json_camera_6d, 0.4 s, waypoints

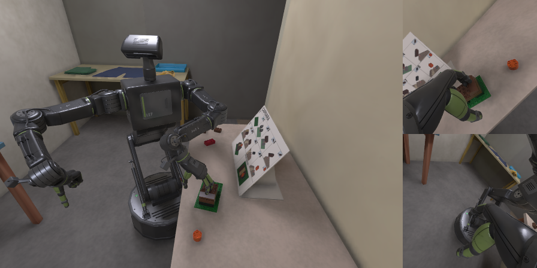R -515 234 760, -3 85 52, -30 -50 81, 86, tips 15 -4 124, 24 97 125, 7 97 125, -10 40 66, -22 39 59. L -20 219 786, -2 86 52, -97 -15 20, 75, tips 15 -2 125, 24 -91 125, 6 -92 124, -10 -40 66, -21 -39 59. Base. Camera 680, 2 -85 -52
{"right": {"position": [-0.515, 0.234, 0.760], "rotation": [-0.952, 0.131, -0.276, -0.304, -0.502, 0.810], "gripper": 0.086, "thumb": [0.015, -0.004, 0.124], "index": [0.024, 0.097, 0.125], "middle": [0.007, 0.097, 0.125], "ring": [-0.010, 0.040, 0.066], "little": [-0.022, 0.039, 0.059]}, "left": {"position": [-0.020, 0.219, 0.786], "rotation": [-0.249, 0.498, -0.831, -0.968, -0.145, 0.203], "gripper": 0.075, "thumb": [0.015, -0.002, 0.125], "index": [0.024, -0.091, 0.125], "middle": [0.006, -0.092, 0.124], "ring": [-0.010, -0.040, 0.066], "little": [-0.021, -0.039, 0.059]}, "base": [0.000, 0.000, 0.000]}

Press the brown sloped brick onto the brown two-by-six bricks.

{"right": {"position": [-0.516, 0.234, 0.761], "rotation": [-0.952, 0.131, -0.276, -0.304, -0.503, 0.809], "gripper": 0.087, "thumb": [0.015, -0.004, 0.124], "index": [0.024, 0.097, 0.125], "middle": [0.007, 0.098, 0.125], "ring": [-0.010, 0.041, 0.066], "little": [-0.021, 0.040, 0.060]}, "left": {"position": [-0.022, 0.235, 0.797], "rotation": [-0.251, 0.498, -0.830, -0.968, -0.151, 0.202], "gripper": 0.075, "thumb": [0.015, -0.002, 0.125], "index": [0.024, -0.092, 0.125], "middle": [0.006, -0.092, 0.125], "ring": [-0.010, -0.040, 0.066], "little": [-0.021, -0.039, 0.058]}, "base": [0.000, 0.000, 0.000]}
